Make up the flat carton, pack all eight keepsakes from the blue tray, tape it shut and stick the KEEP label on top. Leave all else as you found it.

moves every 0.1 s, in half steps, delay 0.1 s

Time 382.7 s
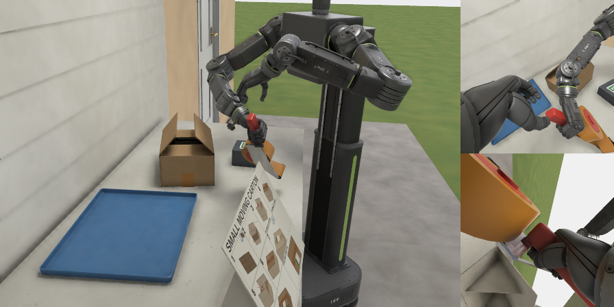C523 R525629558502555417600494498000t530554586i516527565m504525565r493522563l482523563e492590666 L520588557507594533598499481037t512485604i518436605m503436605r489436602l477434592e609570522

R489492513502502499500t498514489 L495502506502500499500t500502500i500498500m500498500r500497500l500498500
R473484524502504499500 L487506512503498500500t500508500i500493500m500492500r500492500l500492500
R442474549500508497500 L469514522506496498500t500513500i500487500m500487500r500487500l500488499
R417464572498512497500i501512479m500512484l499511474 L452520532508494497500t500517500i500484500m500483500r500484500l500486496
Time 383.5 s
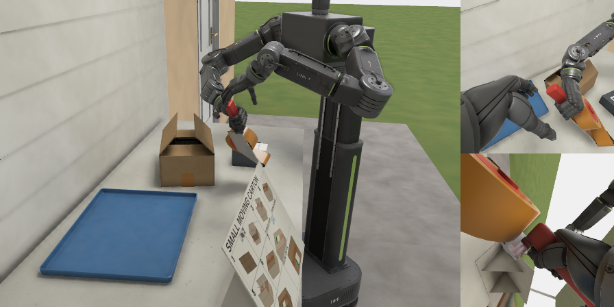C523 R503620577493552415599491486000t530554586i516527565m505525565r493522563l482523563e486586689 L508594564509591541599497486077t512506605i518415605m503416605r489415602l477416588e596578524

R400448614492522499500r499512475l500510474 L439532556504494495500
R403448619493522500500 L441532558504494495500
R408448623492524503500l499512474 L441532562501496494500e428516527
R412448625492524503500l500511474 L442532564499496496500e430502523
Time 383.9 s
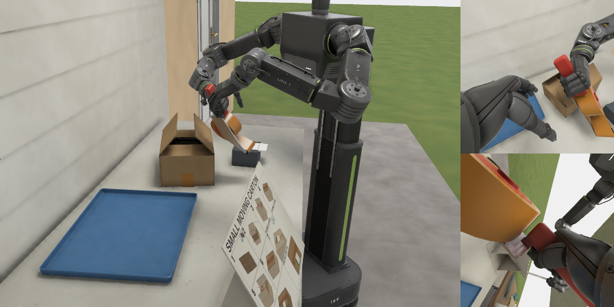C523 R486611596481548414596490474000t530554586i516527565m505525565r493522563l482523563e487582710 L497599574511589544599493489078t512506605i518415605m503416605r489415602l477416588e584582529

R418446628492526506500 L445532564496496495500e430498526
R423446629491526509500l500510474 L448532565495496496500e431502530
R427444631493526510500 L450532563493498497500
R434444634493526510500 L451534565492498499500
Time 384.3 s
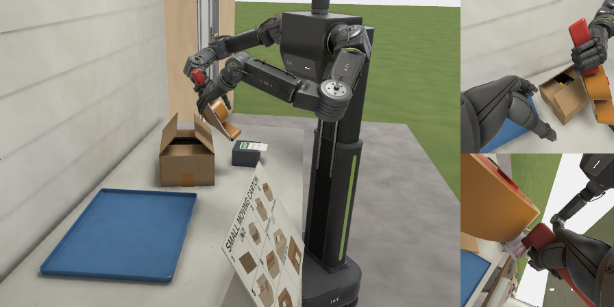C523 R472603617467542416591492460000t530554586i516527565m505525565r493522563l482523563e494575730 L488605584513590542599490491078t512506605i518415605m503416605r489415602l477416588e572582533

R441444637492528513500 L452534564489498498500
R445444639493530515500 L454534563486498501500
R451442641494530516500 L456534562484498502500
R459440641496530518500l499511474 L457534560482500503500
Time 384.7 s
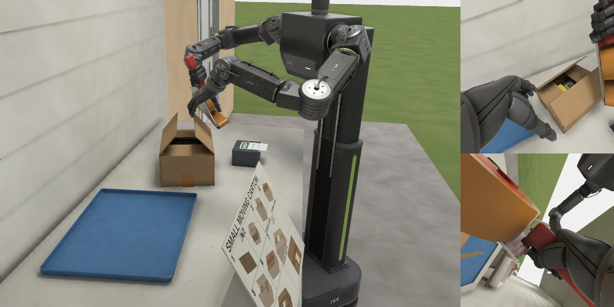C523 R462594640450535421584497446000t530554586i516527565m505525565r493522563l482523563e505564746 L479611594514592536599488492078t512506605i518415605m503416605r489415602l477416588e562584541

R467442642495532521500l500511474 L458534555478500504500
R474442642498534524500 L459534552475500506500
R481442644500536527500l499511474 L456532549473500510500
R491442645501536529500l500510474 L456530544469500512500
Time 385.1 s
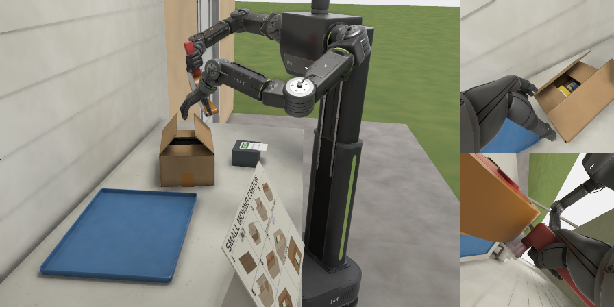C523 R456584664432525431572506431000t530554586i516527565m505525565r493522563l482523563e519544757 L472617603512597523599489493078t512506605i518415605m503416605r489415602l477416588e552584550

R500444643503538532500 L454524538467502516500
R508448637505538531500 L453520531467502519500
R512460609504532526500r498512475l500509474 L461514521471504518500
R512476578504522519500l499511474 L472510515478502514500
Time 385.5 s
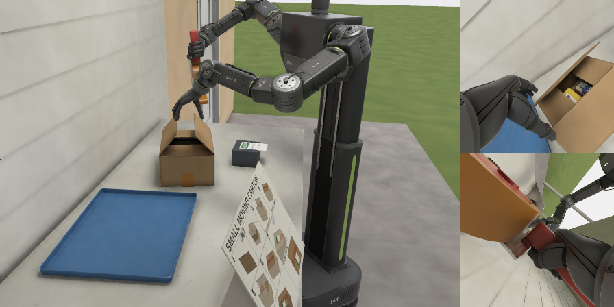C523 R455576687416513447554518418000t530554586i516527565m505525565r493522563l482523563e538532762 L463621609504600506600497493078t512506605i518415605m503416605r489415602l477416588e545583558

R502504540504512512500 L483510517
R491532514504506505500t498513490r499512475l499510474 L490516527
R476564500l500510474 L493528545
R468590496 L495536558e481510546
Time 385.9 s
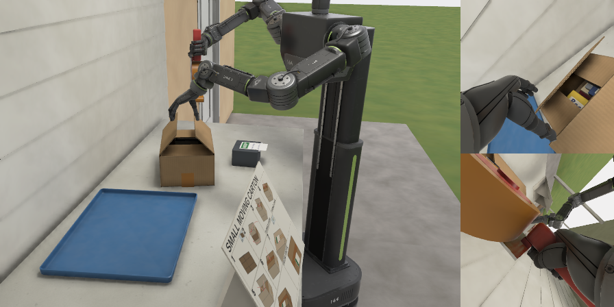C523 R454579692413508452549522416000t530554586i516527565m505525565r493522563l482523563e539534763 L460624613500600500600500493078t512506605i518415605m503416605r489415602l477416588e543584563

R462606495 L498534558
R459612495 L500526547
R461614494 L503514528
R463608493
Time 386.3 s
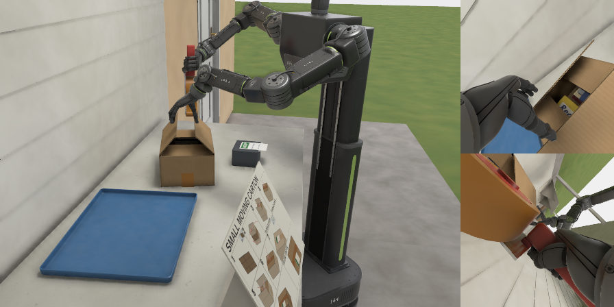C523 R446598692413508452549522416000t530554586i516527565m505525565r493522563l482523563e528545761 L459629621500600500600500493078t512506605i518415605m503416605r489415602l477416588e540585569

R470590492
R478566494
R489538495
hold
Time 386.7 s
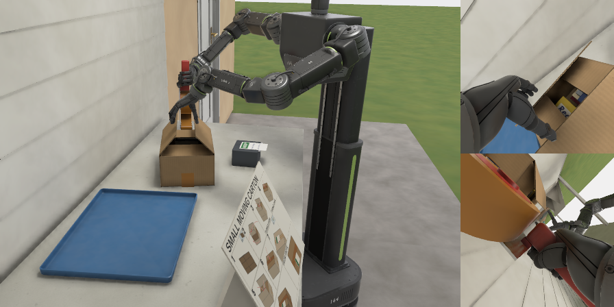C523 R441611691413508452549522416000t530554586i516527565m505525565r493522563l482523563e519552758 L459629622500600500600500493078t512506605i518415605m503416605r489415602l477416588e540586569

Rl499509474
hold
Rr500512475
hold
hold
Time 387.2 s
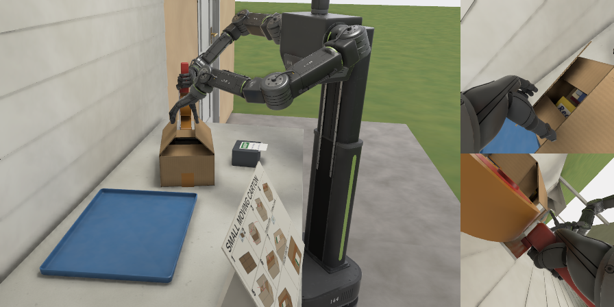C523 R441611691413509452549522415000t530554586i516527565m505525565r493522563l482523563e519552757 L460629622500600500600500493078t512506605i518415605m503416605r489415602l477416588e540586569

Rl500510474 L503498498
R505496496r499512475 L504498495
R505496496499500498500 L505496494
hold
Rl500510474
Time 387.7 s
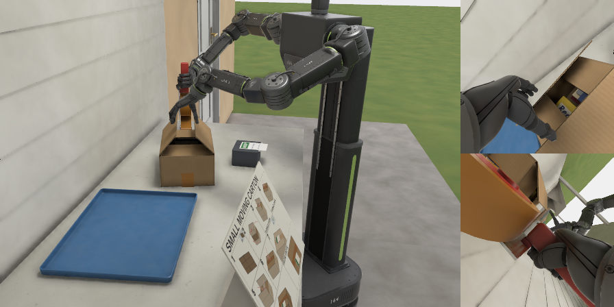C523 R441611691413509452549522415000t530554586i516527565m505525565r493522563l482523563e519552757 L460629621500600500600500493078t512506605i518415605m503416605r489415602l477416588e541586569

R504496499502500499500
hold
hold
R506504488t497513490 L504518499
R509510479502498499500 L504538499
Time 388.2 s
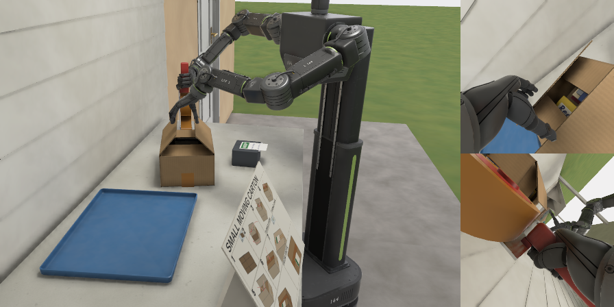C523 R441611691413509452549521415000t530554586i516527565m505525565r493522563l482523563e519552757 L460629621500600500600500493078t512506605i518415605m503416605r489415602l477416588e541586569

R511518470503498498500 L503560500
R511518467504498499500 L503572500
R511520467504498499500 L506576501
R511518467504496499500t498513490 L506574501
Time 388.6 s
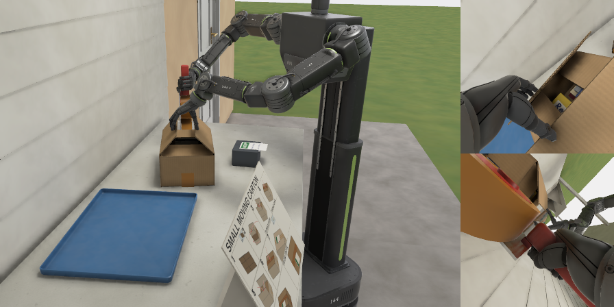C523 R442614686413510451550522416000t530554586i516527565m505525565r493522563l482523563e516554756 L460639621500600500600500493079t512506604i518414605m503415605r489415602l477416588e542590572

R511516470 L506564501t501499500
R509512471 L504556499i500502501
R507508473 L504548499e501508514
R506504474 L504542499e498502511
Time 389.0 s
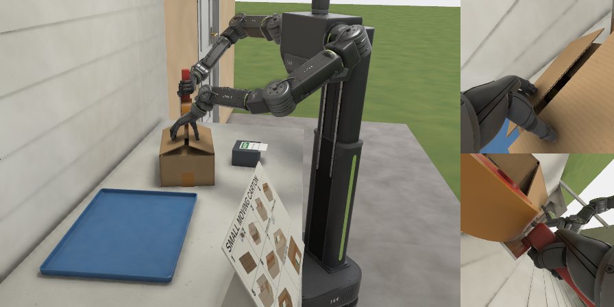C523 R443617681414510450551523417000t530554586i516527565m505525565r493522563l482523563e514556755 L460648621500600500600500493077t512505604i517415605m503415605r489415602l477416588e543594574

R506500474 L504530499e496498508
R506498474 Lt502503500
R505496472 Lm500499501
R506496471 Lt503504500i500499500
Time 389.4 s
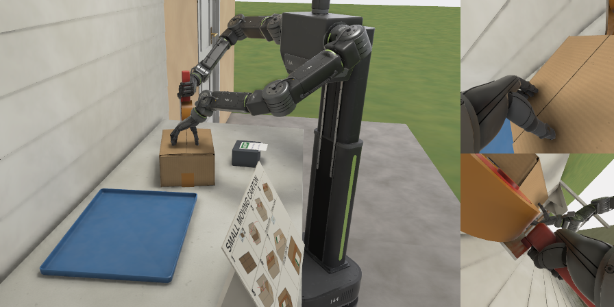C523 R444618677414510450551523417000t530554586i516527565m505525565r493522563l482523563e513557754 L460652621500600500600500493074t511504605i517417606m503417605r489415602l477416588e543593575

R506496471 Lm500498501
R507496473r498512475 Lt503504499m500497501
R505496476 Lt503504499
Ri502512479 Lt504505499
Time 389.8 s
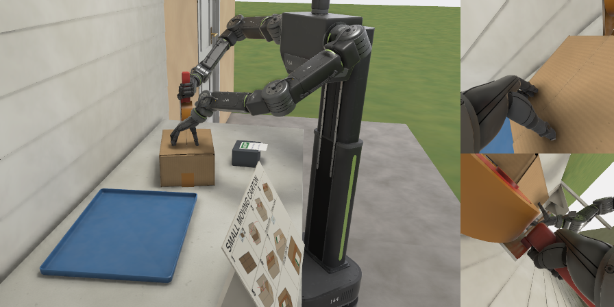C523 R444618674414511450551525418000t530553586i516527565m505525564r493522563l482523563e512558753 L460652621500600500600500493075t512504605i518416606m503417605r489415602l477416588e543593575

Rt498513490r499512475 Lm501496501
R503496493493500497500
hold
Lm500495500
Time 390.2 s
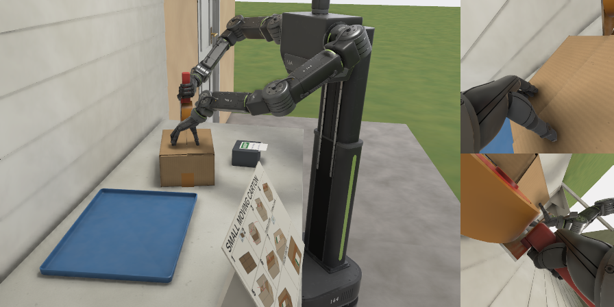C523 R444618673414512450551527418000t530553586i516526565m505525564r493522563l482523563e512558753 L460652621499600500600501493077t513506605i518416606m503417606r489415602l477416588e543593575

hold
R503488493
R501476492 Lm500494500
R501464492r500512475
R503458490t498513491
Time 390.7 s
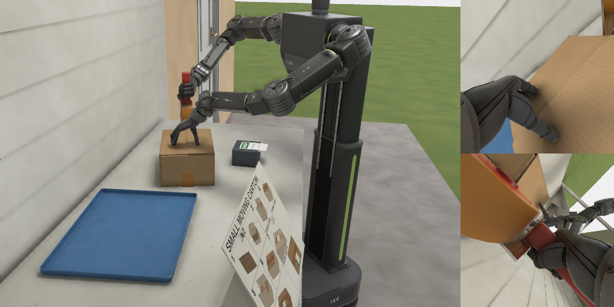C523 R444617673414512450551527418000t530553586i516526565m505525564r493522563l482523563e513557754 L460652621499600500600501493077t513506605i518416606m503417605r489415602l477416588e543593575

R503456490l499509474 Lt502503499
R503454493 L503508498m500494500
R503454493i501512480 Lm500493500
R501454494
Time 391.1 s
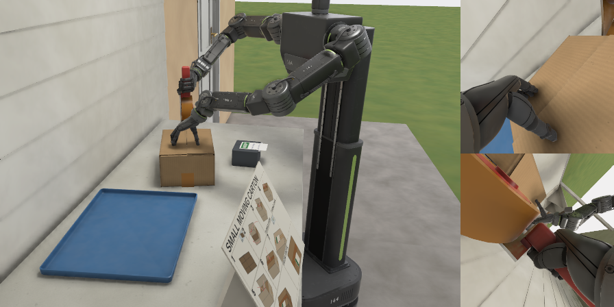C523 R444610673414512450551527418000t530553587i516526565m505525564r493522563l482523563e515555755 L460652621499600500600501493078t513507604i518416606m503416605r489415602l477416588e543593575

R501456494
R501458494
R501462492 Lt502502500
R502470486t498513490r499512475l500510474
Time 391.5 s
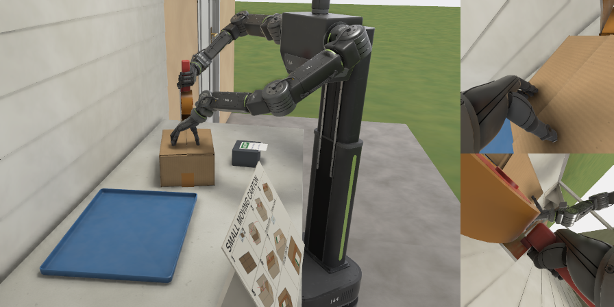C523 R444604673414512450551527418000t530553587i516526565m505525564r493522563l482523563e517552756 L460652621499600500600501493079t513507604i518416606m504415605r489415602l477416588e543593575

R502482479493500497500 Lt501501500
R503492473496500498500 Lt501499500i500498499m500497500
R504498468499500498500 Lt500491501i500502500m500501500
R506500464500500500500 Lt500483502i500506501m500504500
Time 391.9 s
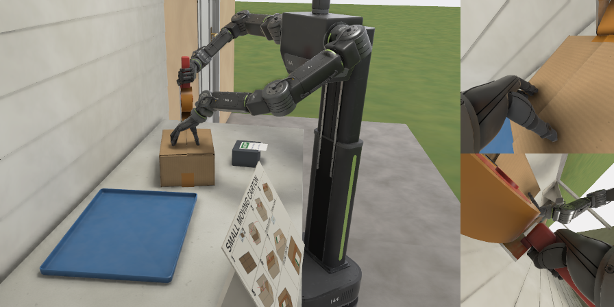C523 R445601670414512450551527418000t530553587i516526565m505525564r493522563l482523563e516553756 L460652621500600500600500493078t513506604i517416606m503414605r489415602l477416588e543593575

R505500459502500499500l500510474 Lt500479502i500507501m500506500
R503500456500500497500 Lt500483502i500503500
R502500454498500497500 Lt501487502i500499500m500504501
R500498453498500497500l499511474 Lt501493501i500496499m500500501
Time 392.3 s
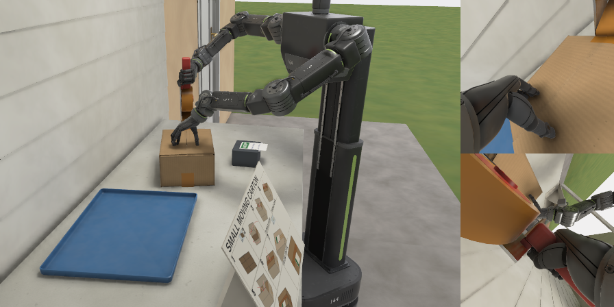C523 R446602665414514451551533420000t530552587i516526565m504525564r493522563l482523563e514554755 L460652622500600500600500493067t512501605i517424608m503418605r489415602l477416588e543593575

R500496458t498513490l500511474 Lt501496501i500495499m500499500
Rt498513491i502513481 Lt501498501i501495499
R492490476 Lt501500500i501494498m500497500
Rt498512492l500509474 Lt501501500
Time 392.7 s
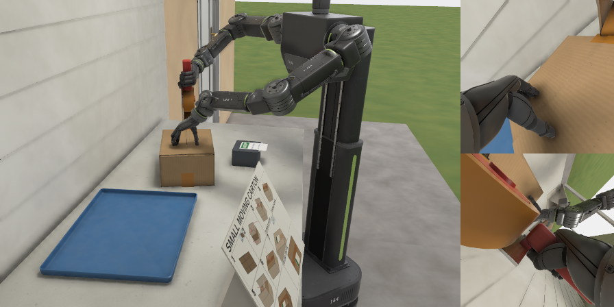C523 R448603662413518454549534420000t530551587i516525565m504525564r493522563l482524563e513555754 L460652622500600500600500493069t512501606i517420607m503419605r489415602l477416588e543593575

Li500497499
Rr500512475 Lt501502500i500496499
R483490483t498513493i502514482 L502504496t501497500i500497499m500498500r500505500l500504502
R484490477491494501500m501513484 L505488494t501484501i500504501m500502501
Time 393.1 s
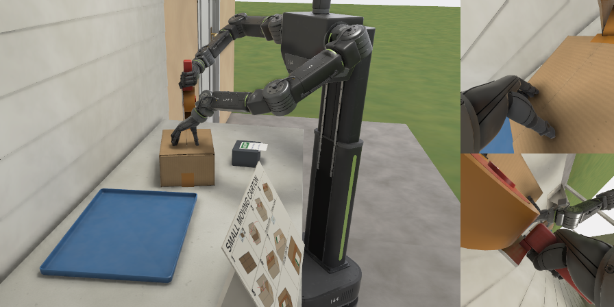C523 R448603661413518454549534420000t529550587i516525565m504525564r493522563l482524563e513555754 L460652622500600500600500493070t512502606i518418607m503419605r489416602l477416588e543593575

R485490469494494502500t498512493 L510468490500502503500t502469498i500513501m500506500
R485488462495492504500 L519452489503504518500t503461494i499518501m500510500r500502500
R478470459496494508500t498512492r500512475 L533448488505504534500t502471493i500515500m500509500r500502500l500501501
R493472466500498503500t498512492 L550460494508506556500t503474486i500521493m500519497r500507500l500506502
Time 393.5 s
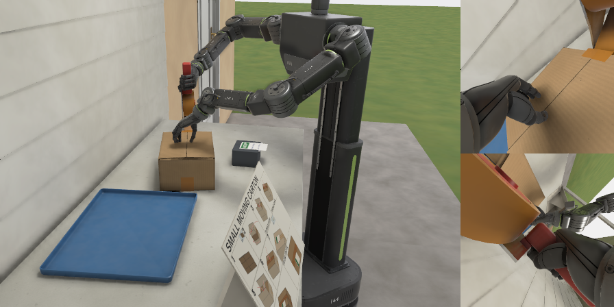C523 R446605656414517451551536422000t530552587i516527565m505525565r493522563l482524563e510557751 L462646620493600501599507492021t514465602i517436608m503427605r489420602l477420590e546594568

R504476475 L553474499509506560500t498512503i501485498m500503500r500505500l500504502
R504478482499502498500 L538488502i500485498m500504500r500509500l500508501
Rt498512491 Li500488500m500503501r500511500l500511501
Rl499509474 L506500501502502506500i500507499m500510500r500512500l500512500
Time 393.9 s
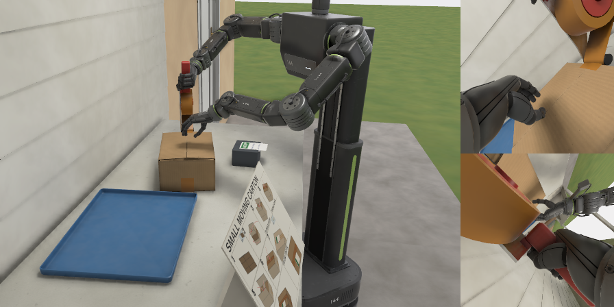C523 R446602653414517452551537422000t530552587i516527565m505525565r493522563l482524563e507555750 L468643620467594505594533490030t513474604i517428605m503435605r489430602l477430592e556601561

Li500512500m500505500r500512500l500511500
Li500512500m500505500r500505500l500505500
Lt501491498i500503500r500505500l500504500
R506494498502500499500m499512484 Lt500500499i500501500m500501500r500501500l500501500
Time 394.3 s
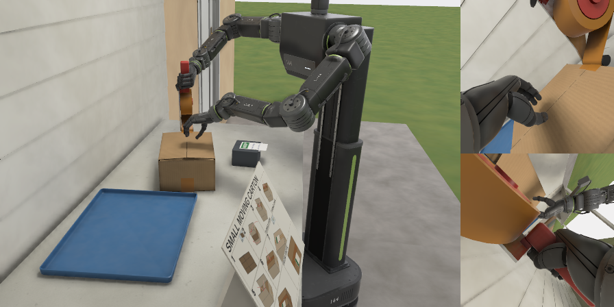C523 R446602653414517452551537422000t530553587i516527565m505525565r493522563l482523563e507555750 L467643620467594505594533489021t512476605i517441605m503443605r489440602l477439592e557601561

R507494490 L519498499503502525500t500500499i500502500r500504500l500503500
R508492480503500500500 L539498499509504557500t501490497i500509498m500504499
R508492474504500499500 L554498500513508577500t500502501i500503500m500502500r500502500
R510492473l500509474 L559500499512508578500t500497499i500502499e640600537
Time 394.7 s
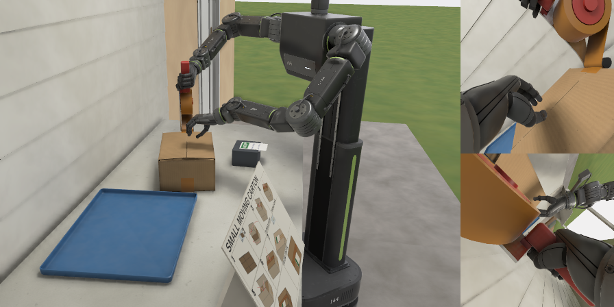C523 R446603651414518452551539423000t530552587i516527565m504525565r493522563l482524563e505553748 L470642620446584509583555490011t513469603i517446604m503445605r489444602l477442592e568610561

R508490474503500498500 L553504499509508570500t499508502i500499501e627586556
R507492475503502498500 L543516498506506560500t500505501e599564562
R504494475504502499500m500512484 L536528501504506546500e561538547
R506494474504502499500 L527538503502506530500e524516527
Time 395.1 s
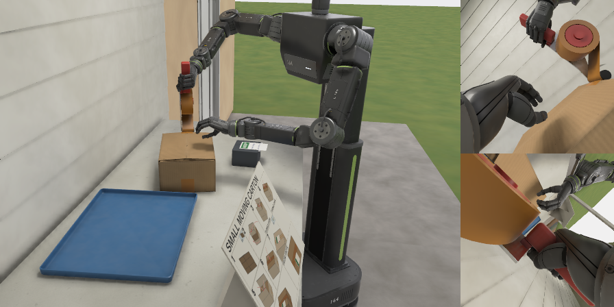C523 R447602648414520452551542425000t530552587i516527565m504525565r493522563l482524563e501550745 L477643620421559514558581490019t513476604i517445605m503445605r489444602l477442592e585621569

R506494471504500499500 L517540503e500504510
R507494468503500500500i502512481r499512475 L508538501
R507494468502502499500 L504534499
R509494471502502499500 L504522499501500502500
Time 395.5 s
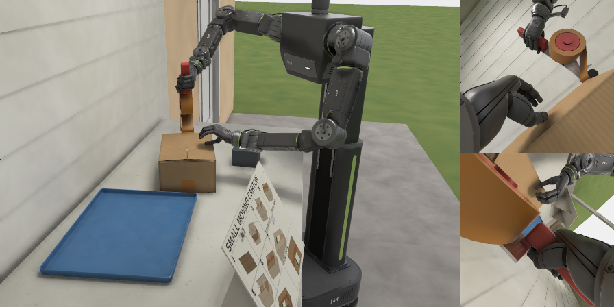C523 R447602643414521453551546427000t530552587i516527565m505525565r493522563l482524563e497546740 L478649621417553516552585490018t513475604i517445605m503445605r489444602l477442592e585622570

R508494474504502499500
R506496471t498511492l501509474 Lt500506501
R507498468502500499500e482506476 Lt500508502
R506500461504500499500l500509474e481512477 Lt501509502
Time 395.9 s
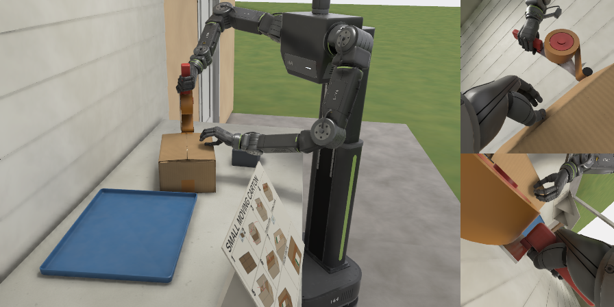C523 R448602639414523455550549429000t530552587i516527565m505525565r493522563l482524563e494542735 L479650621416552517551585490013t512471603i517445605m503445605r489444602l477442592e585622570

R507502455504500499500t498511493l500509474e475508466 Lt501511502
R507506451507502500500e472506461 Lt501512502
R507508451507502500500e470502452 Lt500513502
R509508451510500500500e472502451 Lt500514502
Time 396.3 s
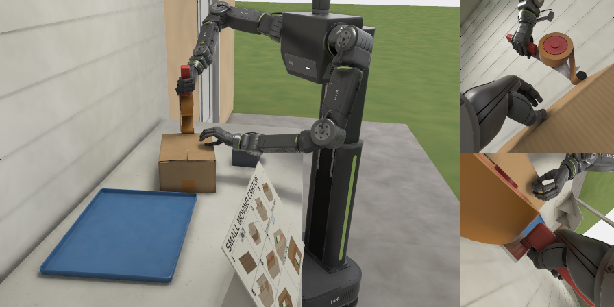C523 R448603631414525456550553432000t530552587i516527565m505525565r493522563l482524563e489542728 L478650621416552517551585490014t513472603i517445605m503445605r489444602l477442592e585622570

R509508451511500502500 Lt500515502
R508508450511500502500 Lt500516502
R505508449511500502500e475506444 Lt500516502
R507508448511500502500e476506443 Lt500517502
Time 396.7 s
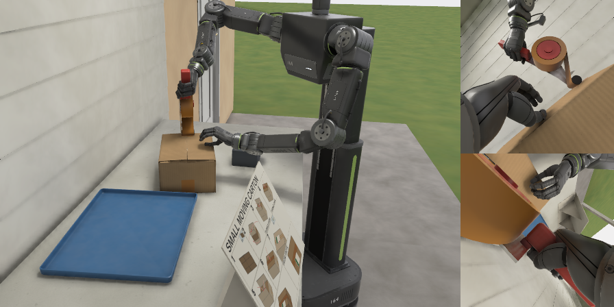C523 R449604623414528458550559436000t530552587i516527565m505525565r493522563l482524563e485540719 L478650621416552517551585490015t513473603i517445605m503445605r489444602l477442592e585622570

R508508450511500502500e478502439 Lt500518502
R508508450511500502500e480494435 Lt500519502
R507508451511500502500e483496438 Lt500519503
R507510448511500502500e484504437 Lt500520502
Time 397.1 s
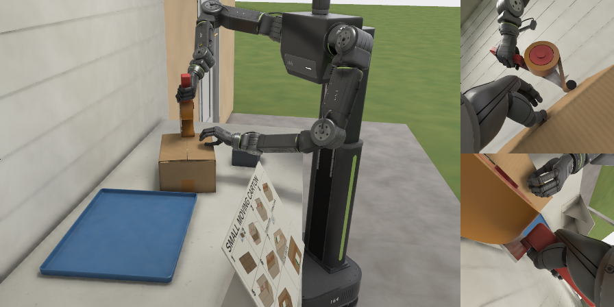C523 R450606616413530460550564441000t530552587i516527565m505525565r493522563l482524563e482540711 L478649621416552517551585490015t513473603i517445605m503445605r489444602l477442592e585622570

R507510445511500502500e486504436 Lt500521502
R507512445513500501500e489498429 Lt500521502
R507514445511500502500e492492427 Lt500522502
R507514445510500503500e495492425 Lt500523502
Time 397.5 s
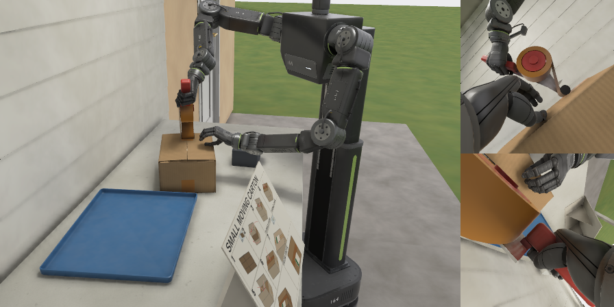C523 R451608606413533463549569447000t530552587i516527565m505525565r493522563l482524563e479539697 L478649621416552517551585490016t513474604i517445605m503445605r489444602l477442592e585622570

R507514445510500503500l499509474e498494422
R506514444511500502500t498511493r500512475e499506430 Lt500524501
R506514444511500502500l500509474e499518434 Lt500524501
R506514444510500500500l500509474 Lt500525501
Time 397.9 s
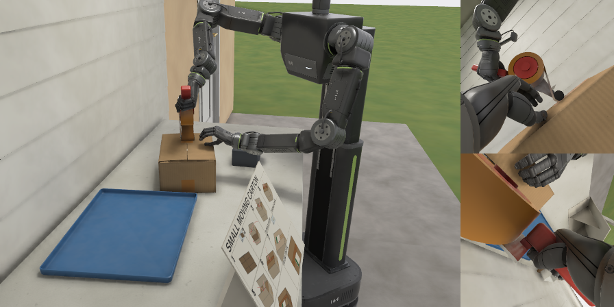C523 R452611597413535466548574453000t530552587i516527565m505525565r493522563l482523563e479538684 L478649621416552517551585490017t513474604i517445605m503445605r489444602l477442592e585621571

R507514445508500501500
R507514445508500501500 Lt500526501
R506514446510500503500
R506514446510500503500
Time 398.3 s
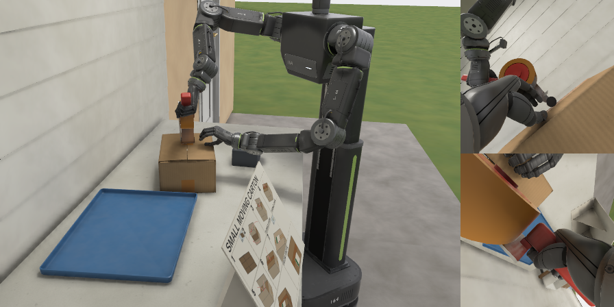C523 R453613589413537469548578458000t530552587i516527565m505525565r493522563l482523563e481539672 L478649621416552517551585490017t513475604i517445605m503445605r489444602l477442592e585621571

R506514446510500503500e514520438 Lt499527500
R507514445508500501500e513532446 L503510500
R506516446508500501500m501512484e512542452 Lt499528500
R506516446508500501500e513548453
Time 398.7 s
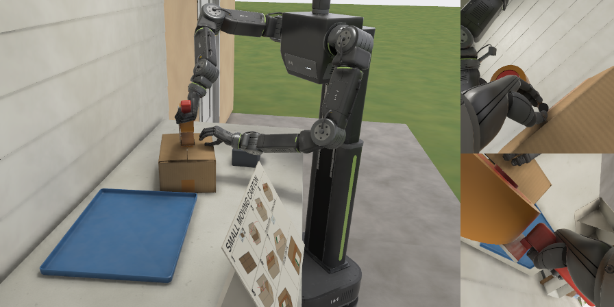C523 R454616580412538471547581464000t530552587i516527565m505525565r493522563l482523563e483542662 L478649621416552517551585490017t513475604i517445605m503445605r489444602l477442592e585622571

R506516446508500501500r499512475e515554452
R507516445508500501500e519552452 Lt499529501
R507516448508500501500i501513482e523546446
R507516451508500501500m500512484 Lt499529500
